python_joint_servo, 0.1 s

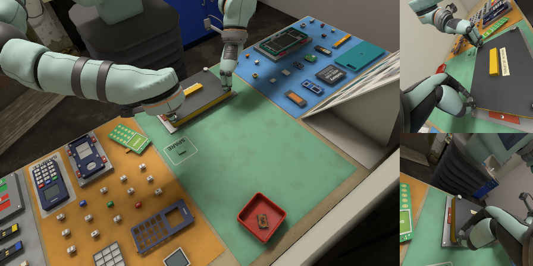R joints 76 36 -74 69 147 -101 -71, 475 -89 43, 0 -1 -100, -81 59 -1, 3, tips 12 28 104, 14 49 105, 6 37 54. L joints 68 55 -76 111 65 -54 50, 474 88 42, -1 2 -100, -69 72 2, 2, tips 13 -29 103, 13 -51 104, 5 -36 57. Torso joints 241. Base. Camera 863 -231 500, -53 29 -80, 57 81 -9
right.servo_j([1.321, 0.626, -1.286, 1.196, 2.566, -1.770, -1.233])
right.gripper.move(0.003)
right.move_thumb(0.012, 0.028, 0.104)
right.move_index(0.014, 0.049, 0.105)
right.move_middle(0.006, 0.037, 0.054)
left.servo_j([1.180, 0.954, -1.325, 1.937, 1.142, -0.943, 0.874])
left.gripper.move(0.002)
left.move_thumb(0.013, -0.029, 0.103)
left.move_index(0.013, -0.051, 0.104)
left.move_middle(0.005, -0.036, 0.057)
torso.move(0.241)
base.move(0.000, 0.000, 0.000)

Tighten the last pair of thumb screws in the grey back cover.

right.servo_j([1.244, 0.766, -1.245, 1.401, 2.393, -1.405, -0.991])
right.gripper.move(0.000)
right.move_thumb(0.014, 0.039, 0.101)
right.move_index(0.015, 0.040, 0.101)
left.servo_j([1.263, 0.960, -1.394, 1.788, 1.662, -0.762, 0.014])
left.gripper.move(0.000)
left.move_thumb(0.014, -0.038, 0.100)
left.move_index(0.014, -0.042, 0.101)
left.move_middle(0.005, -0.036, 0.056)
